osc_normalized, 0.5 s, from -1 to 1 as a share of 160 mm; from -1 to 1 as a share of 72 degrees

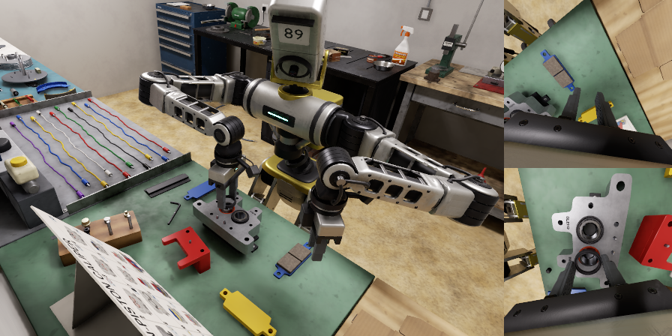R 330 19 100, 0 0 -100, 97 25 0, 48. L 349 310 146, 0 0 -100, 72 70 0, 28. Base. Camera 809 505 664, -63 -54 -56, -67 74 6

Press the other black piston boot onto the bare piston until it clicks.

[0.010, 0.009, -0.057, 0.000, 0.000, 0.000, 0.29, 0.000, 0.000, 0.000, 0.000, 0.000, 0.000, 0.49, 0.000, 0.000, 0.000]
